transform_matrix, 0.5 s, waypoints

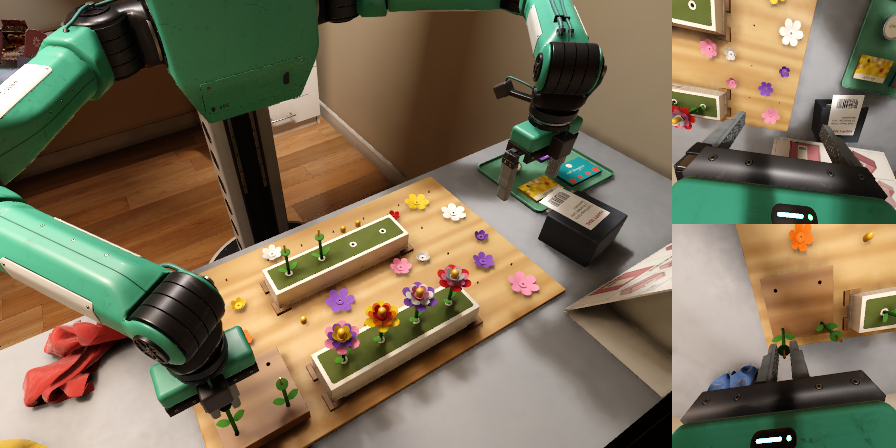R 703 -295 135, -1 -1 -100, -1 100 -1, 17. L 635 315 206, 0 0 -100, 0 100 0, 110. Base. Camera 1005 -261 709, -64 32 -70, 49 87 -5
right matrix: -1.000 -0.007 -0.007 0.703 -0.007 1.000 -0.006 -0.295 0.007 -0.006 -1.000 0.135; gripper: 0.017
left matrix: -1.000 -0.002 -0.003 0.635 -0.002 1.000 0.001 0.315 0.003 0.001 -1.000 0.206; gripper: 0.110
base: 0.000 0.000 0.000

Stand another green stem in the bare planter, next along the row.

right matrix: -1.000 0.000 -0.001 0.653 0.000 1.000 0.001 -0.221 0.001 0.001 -1.000 0.185; gripper: 0.015
left matrix: -1.000 -0.002 -0.002 0.634 -0.002 1.000 0.001 0.316 0.002 0.001 -1.000 0.206
